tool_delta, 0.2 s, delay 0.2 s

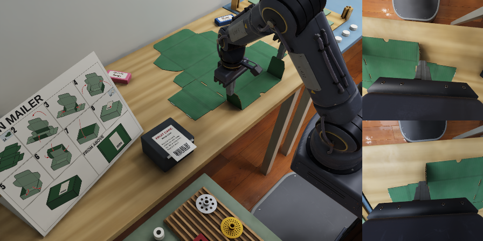R 371 729 982, -8 99 -8, -73 -11 -68, 0. L 161 726 784, 8 99 8, -72 11 -68, 0. Base. Camera 808, 0 74 67, 100 0 0

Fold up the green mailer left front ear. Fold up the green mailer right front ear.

R499555525480500500501 L500443527521500500500 B500500500
